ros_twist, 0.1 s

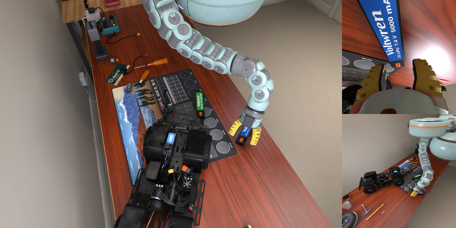R 68 438 39, 35 29 -89, -64 77 -1, 54. Camera 424 814 792, -14 -60 -79, -95 30 -6

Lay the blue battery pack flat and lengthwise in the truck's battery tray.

twist: {linear: {x: 0.023, y: 0.017, z: -0.055}, angular: {x: -0.01, y: 0.04, z: -0.02}}
gripper: {position: 0.052}
